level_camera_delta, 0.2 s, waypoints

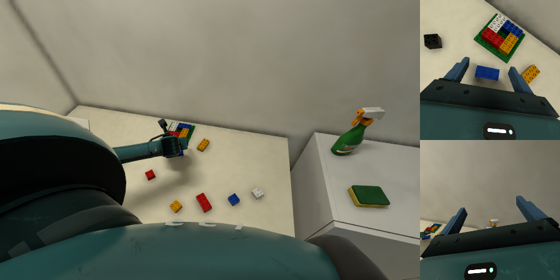R 431 21 150, 10 7 99, 95 -30 -8, 110. L -154 594 513, -13 73 67, 98 0 19, 87. Base. Head 33 48. Camera 1400, 0 74 67, 100 0 0

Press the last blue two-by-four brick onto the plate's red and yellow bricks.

R500500500 L500501500500500500500 B500500500 E500500
